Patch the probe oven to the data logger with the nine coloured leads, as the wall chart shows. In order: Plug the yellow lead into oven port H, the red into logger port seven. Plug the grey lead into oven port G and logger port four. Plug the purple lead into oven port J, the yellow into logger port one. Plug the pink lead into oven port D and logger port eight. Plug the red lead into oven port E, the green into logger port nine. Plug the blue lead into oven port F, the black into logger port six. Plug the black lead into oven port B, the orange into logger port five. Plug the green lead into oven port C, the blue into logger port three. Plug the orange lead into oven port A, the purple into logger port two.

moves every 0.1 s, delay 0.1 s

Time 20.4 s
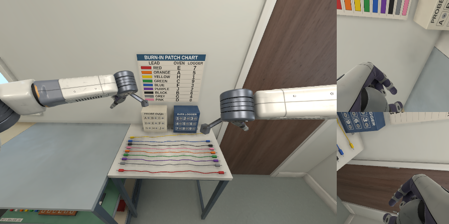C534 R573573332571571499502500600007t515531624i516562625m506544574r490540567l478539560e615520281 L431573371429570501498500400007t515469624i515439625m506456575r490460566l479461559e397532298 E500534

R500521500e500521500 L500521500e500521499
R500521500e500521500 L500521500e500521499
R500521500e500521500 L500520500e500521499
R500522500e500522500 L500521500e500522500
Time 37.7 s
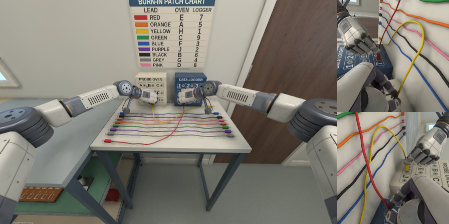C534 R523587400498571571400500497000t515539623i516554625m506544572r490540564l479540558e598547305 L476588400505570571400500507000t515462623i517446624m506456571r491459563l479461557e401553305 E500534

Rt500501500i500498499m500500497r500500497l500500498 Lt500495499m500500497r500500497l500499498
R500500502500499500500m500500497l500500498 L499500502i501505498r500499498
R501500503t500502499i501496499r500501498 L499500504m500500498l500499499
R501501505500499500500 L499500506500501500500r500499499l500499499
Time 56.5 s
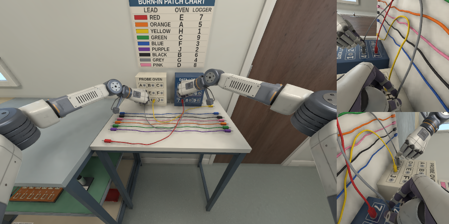C534 R522575400498571571400500497000t515538624i516556625m506544574r490540566l479539560e597541305 L463588401505570571400500507000t515462624i516444625m506457574r490460566l479461559e395552301 E500534

Rt500502500i500499500m500500501r500500501 Lt500501500m500500501r500500501l500500501
Rt500508497i501493497m500500499r500500499l500500499 Lt500498499i500501499m500500501l500500501
R500500501t501512496i502489496m500500497r500500497l500500497 L500500502t501492497i501507497m500500497r500500497l500500498
R501500503t500508498i501492498m500500497r500500497 L500500503t500495499i500504499
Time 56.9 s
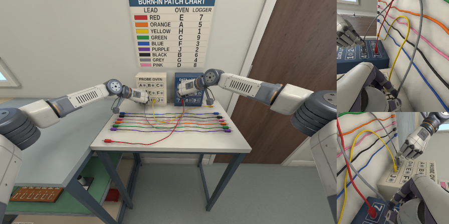C534 R522575400498571571400500497000t516539624i517555625m506544573r490540565l479539558e597541305 L463588401505570571400500507000t515462624i516445625m506457574r490460566l479461559e395552301 E500534

R501500504500499500500i501493498m500500497r500500497l501501497 L500500504500501499500t500495499m500500497r500500497l501500497
R501500507t500507498m500500497r500500497 L499500506t500492498i501507498m500500497r500500497
R502501509500499500500t500506498i501495498m500500497l500501498 L499501509500501500500m500500497r500500497l501499498
R502501511500499501500t499504499i500496499m500500497r500501498l500501498 L498501511500501500500t500493498i501506498m500500497r500500497l500500498
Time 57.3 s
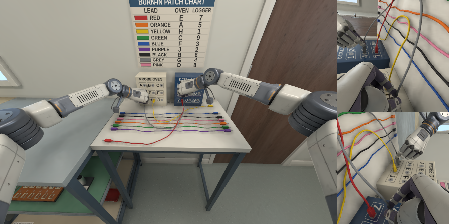C534 R522574401497571570400500495000t517539624i517555625m506544569r490540561l479540555e596542306 L463587402506571570400500509000t516461624i516445625m506456570r490460562l479461556e396553303 E500534

R503502512500498501500i500497499l500500499 L498502512500502500500t499494498i501505498m500500497r500500497l500500498
R502503513t498502499i500497499m500500501r500501500l500500501 L498503512t498495499i500504499m500500497r500499498l500499498
R502502513501499500500t497501499i500497499r500500502l500499502 L498502512501501500500t497497499i500503499m500500499
R503504514501499500500t496501500i500497499m500500503r500500503l500499502 L498502514501501500500r500498500l500499500
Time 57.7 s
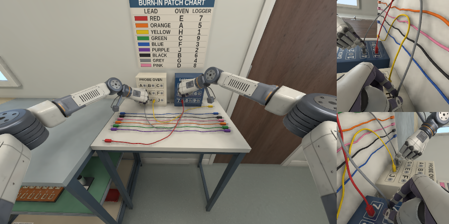C534 R523574403495571570400500493000t520539624i517557626m506544568r490541560l479540554e595544308 L463587404508571570401500511000t519461624i516444625m506456566r490460559l479460553e398554305 E500534

R503504514l500499502 L498503514m500500501r500499501l500500501
R503504513500500500500t495503499i500495499 Lt496498499i500503499m500500502
Rt495503499i500496499l501500500 Lt495496499i500504499r500500501l500501501
Rt495502499 Lt496494498i501506498
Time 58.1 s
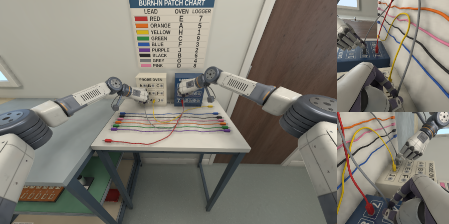C534 R523574405494571570400500491000t520539624i516557626m506544570r490541562l478539557e593545309 L463587405509571570401500513000t520461624i516444625m506456568r490458560l478459554e400555306 E500534

Ri500497499 Li501507498m500500498r500500499l500500499
R502503509t495501500l500500501 L499503509r500499498
R501501504i500498500m500500501r499500501 L500502504t496494498m500500497l501499498
R500500500 L500500500r499499498
R500500500m500500501r500500501 L501500500
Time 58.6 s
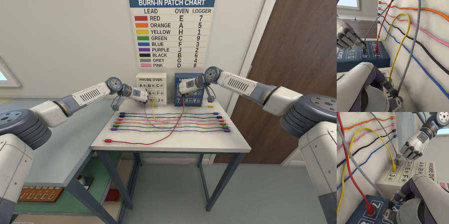C534 R523574404494571570400500492000t520538625i516557626m506544571r490541563l479539557e594545308 L463587404509571570401500512000t519462624i516445625m506456565r490458558l479459553e399555305 E500534

Rm500500501l500500501 Lt497494498i501505498
R500500501i500497499r500500501 Lt497495499i501504499r500500501
Rm500500501 L500500501t497495499m500500501r500501501l500500501
Lm500500502
Ri500499499 Lt497497499i500503499r500501502l501500502
Rt497498500i500502500m500500501r500500501l501500501 Lt497501499i500499499m500500502r500500503l501502503
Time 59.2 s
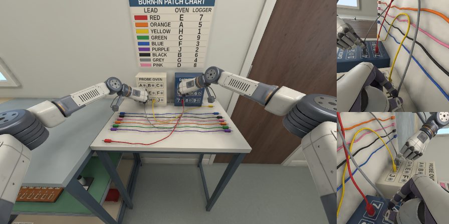C534 R523574403494571570400500492000t518538625i516556626m506544572r490541564l478539558e595544306 L463587404508571570401500512000t519462625i517444625m506456566r490458559l478459553e398554303 E500534

Rt497495500i500505500m500500502r500500502 Lt496506500i499495500m500502505r500500504l500501502
Rt497494500i499505500l500500501 Lt497506500i499494500r500500504l500500502
Rt497495499i499505499 Lt497506500i499494500m500501504r500500502l500500502
Rt499497500i499502500 Li499497500m500500502r500500502
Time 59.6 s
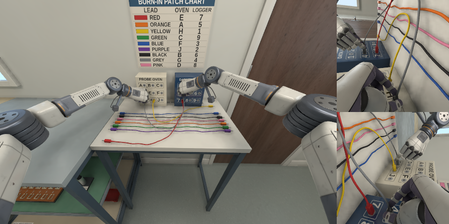C534 R523574403494571570400500492004t516533625i516560626m506544574r490541566l479539559e595544306 L463587404508570570401500512003t516467624i516440625m506458571r490459563l478460556e398554303 E500534

Rt500499500i500501500 Lt499501500m500499502l500500502
hold
R501496495 L500497497m500499501r500501501
R502491488 L499492492
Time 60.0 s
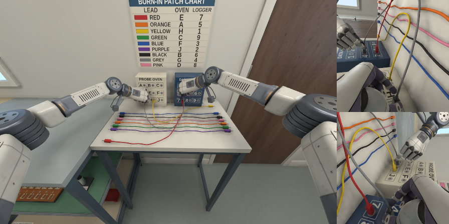C534 R523574403494571570400500492007t515531625i515562625m506544574r490541566l478539559e595544306 L463587404508570570401500512007t515469624i515437625m506457573r490459565l478460558e398554303 E500534

R503484480499505501500e514481488 L497486486500495500500r500501501l501501501e486483490
R503481473497511502500e517470482 L496483482500487500500
R508481470495516504500e518465478 L494482479500482500500
R517484470494518504500 L492483476500480500500
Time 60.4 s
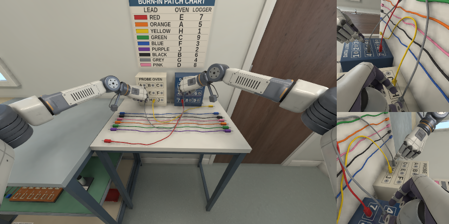C534 R524568394499573569400498502007t515531625i515562625m506544574r490541566l478539559e600538302 L462582398500570571400500501008t515469624i515437625m507457574r490460566l479461559e394548299 E500534

R528490480493519505500 L489487474499480500500
R536497494493518505500 L487491473499480500500
R541503506493518504500 L485496474499479500500
R542505512494518504500e508495491 L484499475500479499500
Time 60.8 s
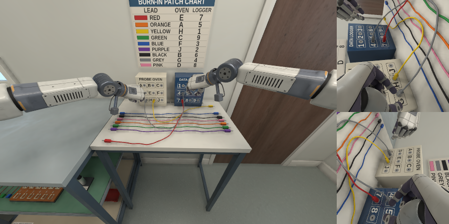C534 R536565388511579561404492527007t515531625i515562625m506544574r490541566l478539559e607528293 L456577388481570568403499474008t515469624i515437625m507457574r490460566l479461560e388534291 E500534

R542505513494519504500 L483500475500479499500
R540504512494518504500 L483500474500480500500
R541504512494518504500 L483500474500479500500
R542505513494519504500 L484500475500479500500
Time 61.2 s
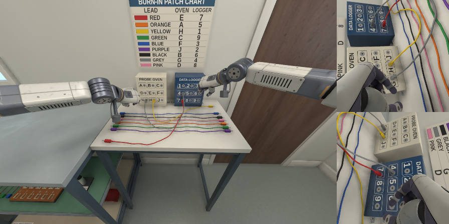C534 R553567392520584550414490551007t515531625i515562625m506544574r490541566l478539559e610527290 L449577377463570561415500448008t515469624i515437625m507457574r490460566l479461560e384530285 E500534

R542505513494519504500e501498498 L484500475500479500500
R541506513494518504500e499498500 L484501475499480500500
R536510516494518504500e494500505 L483503475499479500500
R526519520494518504500 L483506475499479500500
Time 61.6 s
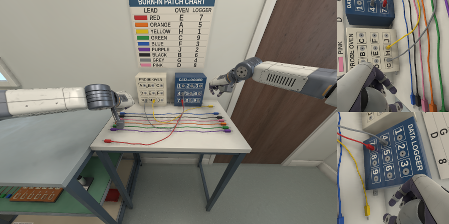C534 R570570397526589536431491572007t515531625i515562625m506544574r490541566l478539559e611528289 L442577366448571548433501426008t515469624i515437625m507457574r490460566l479461560e381530282 E500534

R510526523494518504500 L485510479500479500500
R496528522494518503500 L487515483500480500500e509496508
R488525519495518503500 L490517487499480501500
R487522517495518504500 L493517490499479501500
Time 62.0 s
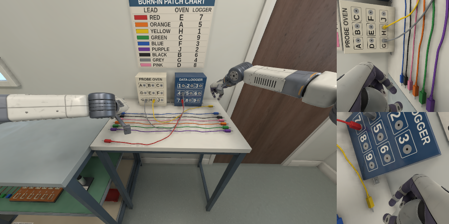C534 R574579405528594521452494587007t515531625i515562625m506544574r490541566l478539559e604530296 L435582357437571532456501410008t515469624i515437625m507457574r490460566l479461560e382529282 E500534

R490518514495518504500 L496515493499479500500
R492514511494519504500 L498512496500480500500
R494508507496514503500 L498507498500485500500
R497503503498507501500
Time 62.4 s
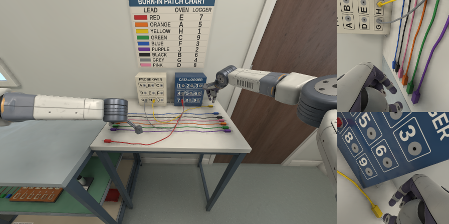C534 R570586409526596507475499597007t515531625i515562625m506544574r490541566l478539559e592532304 L433587354431571513483501402008t515469624i515437625m507457574r490460566l479461560e389528289 E500534

hold
hold
hold
R500508502500508500500 L500507500499494501500
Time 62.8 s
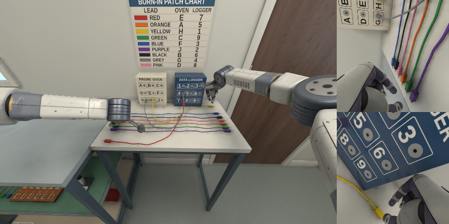C534 R570587410526596506479500598007t515531625i515562625m506544574r490541566l478539559e589533306 L433587354430571510486501401008t515469624i515437625m507457574r490460566l479461560e391529291 E500534

R501515503500516500500e490509507 L499515500499489501500
R501521503500517500500 L499520500499491501500
R501521502500513500500 L499520500e506506507
R500516501500507500500 L500516499
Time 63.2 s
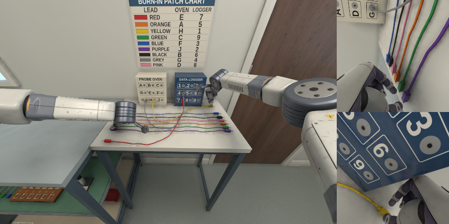C535 R570593410526597501497500600007t515531625i515562625m506544574r490541566l478539559e586535308 L433593353429570502497499400008t515469624i515437625m507457574r490460566l479461560e394530295 E500534

R499512498 L500512499
R500507492e511502496 L500508500
R500504485e520498491
R500504477500500500500
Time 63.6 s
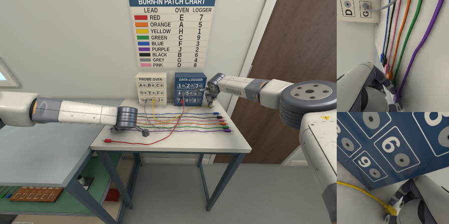C534 R570596409526597500501500600007t515532624i515564626m506544574r490541566l478539559e586537309 L433597353429570502497500400007t515469624i515439625m507457574r490460566l479461560e395532296 E500534

R500504474499500499500 Li500498501
R499504478499500493500i500498500e511492492
R498504484499500486500e500497499
R497505492499500482500e488499506
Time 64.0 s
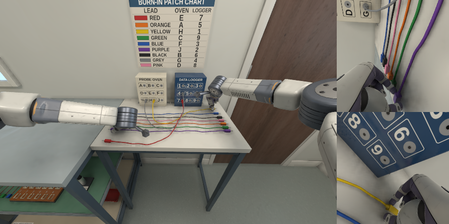C534 R570596400532595501501499600007t515532624i515564626m506544574r490541566l478539559e593534305 L433597353429570502497500400007t515469624i515438626m507457574r490460566l479461560e395532297 E500534

R496505497499500481500i500497499e483503509
R497505499498500481500t501498500e481507511
R497505500498500481500e480507510
R497505500499500481500e481508510
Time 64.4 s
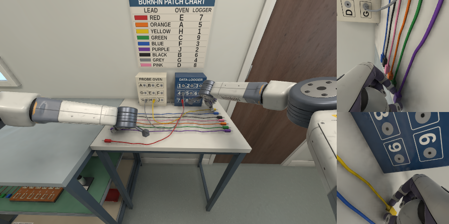C534 R569596399555584500501500600006t515532624i515562625m506544574r490541566l478539559e588534307 L433597353429570502497500400007t515469624i515438626m507457574r490460566l479461560e395532296 E500534

R497505500499500482500i500499500e483510509
R498504500499500488500e489510507
Re495505503
hold
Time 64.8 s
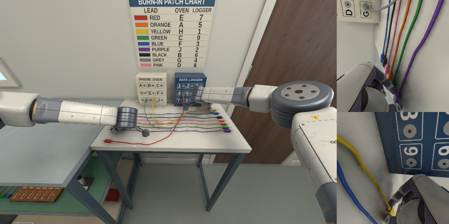C534 R569597399570571499501500600007t515531624i515561625m506544574r490541566l478539559e582538310 L433597353429570502497500400007t515469624i515438626m507457574r490460566l479461560e395532296 E500534

Ri500501500
hold
R503502500 Li499498500
R506502501
R507501501i500501500
hold
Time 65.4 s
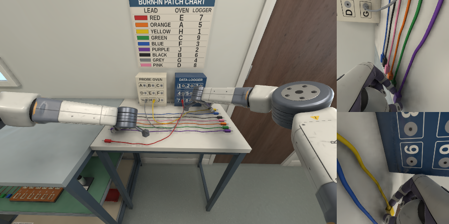C534 R570597399570571499501500600007t515531624i516561625m506544574r490541566l478539559e582538310 L433597353429570502496500400007t515469624i515438625m507457574r490460566l479461560e395532296 E500534

hold
Rt500500501
Rt500503500i500498500
Rt501506499i501495499m500500497r500500497l501500498 Lt500495500i500504500
Rt501508497i501493498
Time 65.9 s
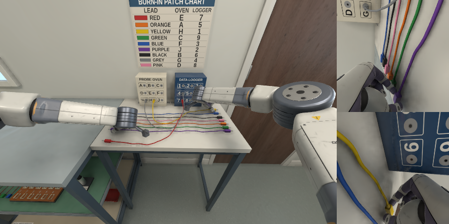C534 R571597399570571499501500600006t515532625i516561625m506544574r490541566l478539559e583538310 L433597353429570502496500400007t515469624i515438625m507457574r490460566l479461560e395532296 E500534

Rt501507498i501493498m500500497r500500497l501500497 Lt501495500i501505500
Rt500507498i501492498m500500497r500500497 Lt500497500
Rt500508498i501491497m500500497l501500498 Lt501494498i501506498
Rt501509497i502490496m500500497r500500497l500500498 Lt501488495i502512495m500500497r500500497l500500498
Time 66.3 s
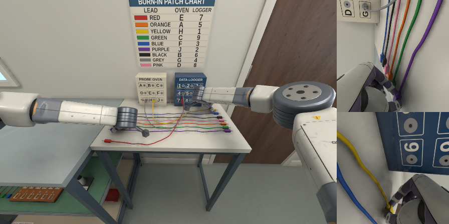C534 R571597399570571499501500600001t515536623i516559625m506544570r490540562l479539556e583538310 L433597353429570502497499400002t515465625i516441626m507457574r490460566l479461560e395532296 E500534

R500500500t501508498i501491497m500500497l500500498 L500499501t502483493i503517493l501500497
R500493498t501509497i501490497m500500497r500501497l500500498 L500491500m500500497r500500497
R500484496500498500500t501511496i502489496m500500497l500501498 L500481500500501500500m500500497r500500497l501499497
R500476491501492500500t501506498i501494498m500500497r500501497l500501498 L501472499500508500500m500500497r500500497
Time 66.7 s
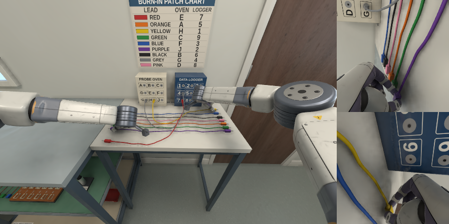C534 R571595398570571499501501600000t515536623i516558625m507544566r490541559l479540554e583537309 L433595353429570502496499400000t515464624i517442625m507456571r490460563l479461557e395532296 E500534

R499472484501484500500t501504499i501496499m500500497 L503468500500516499500m500500497r500500497l500500498
R499472477500480500500r500501499l500501499e537476474 L508468504500520500500t502485495m500500497r500500497l500500498e484487480
R497473473500479500500t501505499i501494498 L516471509501521500500e491489486
R491475474500479500500t500504499i500495498m500501500r499501499 L524480516500521500500m500500497r500499498l500499498e499493495
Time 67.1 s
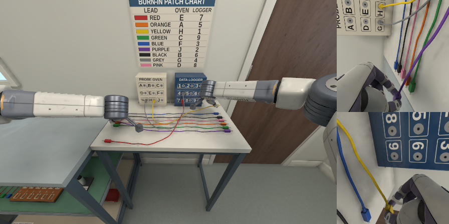C534 R570585392569571515480500598001t515535624i516559625m507544563r490542557l478541552e594530303 L435583355431570517475499403000t515464624i517443625m507456567r490460559l479460554e390527290 E500534

R485475478500479500500t501506498i501493498 L529490521500521500500e503498502
R477475485499479500500t501509497i501492497 L531496524500521500500e506501506
R473477490499479500500t501510497i502490497 L531498523500521499500i502515494m500499498r500499499l500499499e507502507
R471479494499480500500t500504499i500495499l500501499 L530498523500521499500
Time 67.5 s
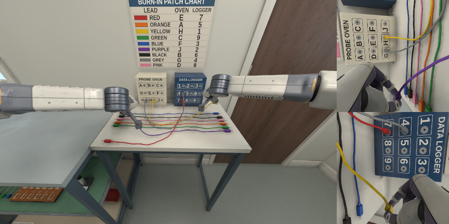C534 R563574385562571534452500588001t515536623i516558625m507545563r490542556l478541551e604524293 L447578364439570536449499414000t515464624i517443625m507456564r490459558l479459552e390525289 E500534

R470478496500479500500t501505498i501495498r500501500 L531498523500521499500
R470479496500479501500t501504499 L531498523500521499500t503484495r499499499l500499499
R470480496500479501500t501507498i501494498l501500500 L531498523501521499500
R470480496500479500500t501508498i501492498 L532499524501522500500
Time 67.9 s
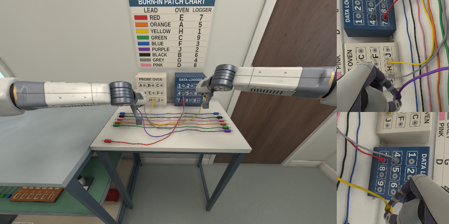C534 R550566383550571550429500570002t515535624i516558624m507545563r490543556l478542551e606522290 L460577373452571552426499432000t515464624i516442625m507455563r490458556l478458551e393527293 E500534

R469481498500479500500t501510497i501491497e497495499 L531500523500522500500e512502510
R468484502500479500500t501511497i501489496e494497503 L532504522500521499500e514503511
R468489507500480501500t501513496i502487495e491501508 L531507521500521499500
R469496512500479501500t502514495 L532512519500521499500
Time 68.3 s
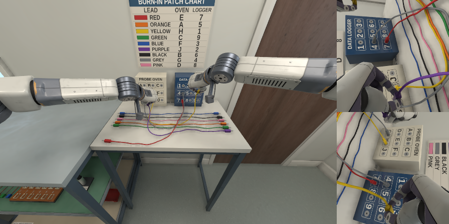C534 R537559384533570563412500547001t515536624i516558625m507545563r490543556l478542551e605520290 L473578383469571564410500457000t515464624i516442625m507455563r490458556l478458551e398528297 E500534

R470503517500479500500t502515495i503486495 L530515519500521500500
R476506521500479500500 L527516520500521500500
R481507523500479500500 L522513522500521500500
R490506524500478500500 L514510523501521499500e507542516
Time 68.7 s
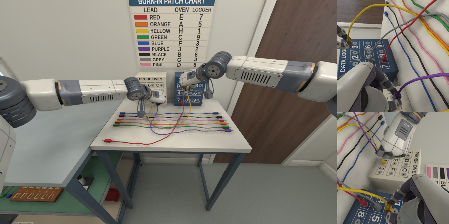C534 R525559391514571569402500520000t515536623i517558625m507545563r490543556l478542551e601525296 L485583391488571570401499484000t515464624i516442625m507455563r490458556l478458551e405532303 E500534

R495506522500480500500 L507507522501520499500
R498504517500487500500 L501507518500514499500
R498503512 L502503513
R500500506501499500500t503511496i501487495m500500499 L502501506
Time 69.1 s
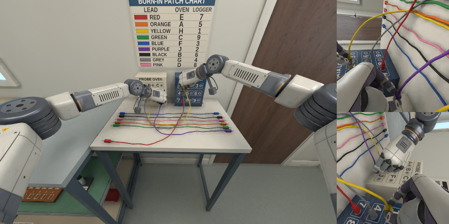C535 R522562399498571570400500497000t515536623i518558625m507545563r490543556l478542551e596536303 L489586399505571570400501507000t515464624i516442625m507455563r490458556l478458551e408547308 E500534

Rt502506498i499492497r500500499
Rt502504499i499494498 L500500500
Rt502505499m500500501
Rr500500501
